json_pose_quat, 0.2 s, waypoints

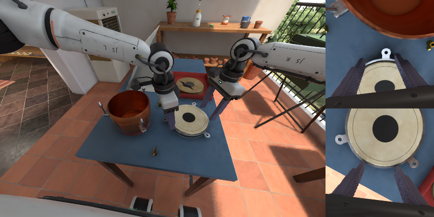R 510 -146 40, -6 13 -99, 92 38 -1, 70. L 439 24 40, 5 -13 -99, 93 38 0, 70. Base. Head 8 46. Camera 150 11 406, 69 10 -72, 14 -99 0
{"right": {"position": [0.510, -0.146, 0.040], "rotation": [0.061, -0.555, -0.829, -0.037], "gripper": 0.070}, "left": {"position": [0.439, 0.024, 0.040], "rotation": [0.057, 0.557, 0.827, -0.039], "gripper": 0.070}, "base": [0.000, 0.000, 0.000], "head": [0.140, 0.803]}

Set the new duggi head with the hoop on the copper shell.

{"right": {"position": [0.509, -0.146, 0.030], "rotation": [0.060, -0.555, -0.829, -0.038]}, "left": {"position": [0.440, 0.022, 0.031], "rotation": [0.058, 0.557, 0.827, -0.039]}}
